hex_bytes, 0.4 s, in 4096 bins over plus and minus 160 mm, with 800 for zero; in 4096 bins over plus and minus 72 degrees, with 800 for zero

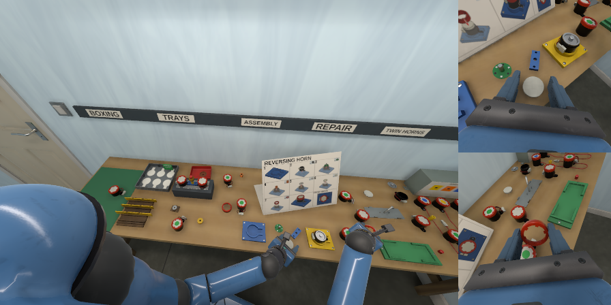R 594 739 274, 71 58 39, 48 0 -88, 52. L 275 825 261, 61 59 52, 65 0 -76, 58. Base. Head 20 44. Camera 1673, 0 70 72, 100 0 0

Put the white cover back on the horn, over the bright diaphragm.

8008008008008008008937C4807833800800800915800800800800800
